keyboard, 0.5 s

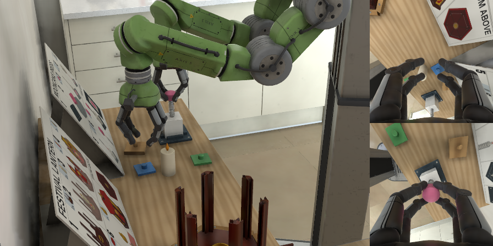R -59 583 1337, -1 100 0, -99 -1 15, 10, tips 19 -14 146, 18 11 145, -18 12 146, -18 -12 145. L -119 570 1056, 0 100 0, -97 0 25, 27, tips 18 21 146, 18 -22 146, -18 -21 146, -18 21 146. Base. Camera 721, -1 45 89, 100 3 0

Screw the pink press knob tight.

R> z40 thumb 0 -14 0 index 0 11 0 middle 0 11 -1 ring 0 -15 0 L> x1
